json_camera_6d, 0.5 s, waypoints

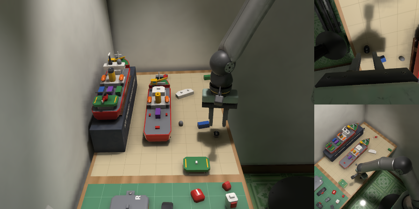R 208 61 955, 5 83 55, -99 -4 16, 33. Camera 649, -6 -83 -55
{"arm": {"position": [0.208, 0.061, 0.955], "rotation": [-0.158, 0.553, -0.818, -0.986, -0.044, 0.160], "gripper": 0.033}}

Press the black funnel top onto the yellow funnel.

{"arm": {"position": [0.209, 0.087, 0.972], "rotation": [-0.166, 0.552, -0.817, -0.985, -0.049, 0.167], "gripper": 0.033}}
